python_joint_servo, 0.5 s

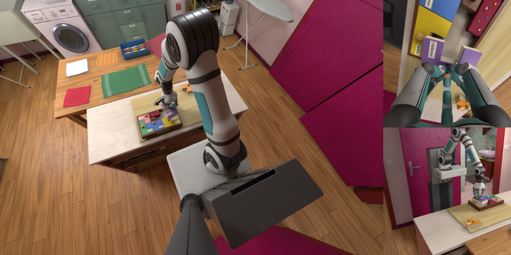R joints -10 32 113 0 35 41, 534 84 127, -1 0 -100, 85 -52 0, 9, tips 0 -13 145, 12 -4 145, 7 10 145, -8 10 145, -13 -4 145. Torso joints 745. Base. Camera -1 163 869, 40 -17 -90, -40 -92 0
arm.servo_j([-0.174, 0.558, 1.981, 0.001, 0.607, 0.724])
arm.gripper.move(0.009)
arm.move_thumb(0.000, -0.013, 0.145)
arm.move_index(0.012, -0.004, 0.145)
arm.move_middle(0.007, 0.010, 0.145)
arm.move_ring(-0.008, 0.010, 0.145)
arm.move_little(-0.013, -0.004, 0.145)
torso.move(0.745)
base.move(0.000, 0.000, 0.000)

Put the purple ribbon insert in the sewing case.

arm.servo_j([-0.168, 0.578, 2.012, -0.002, 0.556, 0.886])
arm.gripper.move(0.000)
arm.move_thumb(0.000, 0.003, 0.135)
arm.move_index(-0.011, 0.004, 0.128)
arm.move_middle(-0.007, -0.010, 0.128)
arm.move_ring(0.006, -0.009, 0.129)
arm.move_little(0.011, 0.003, 0.128)
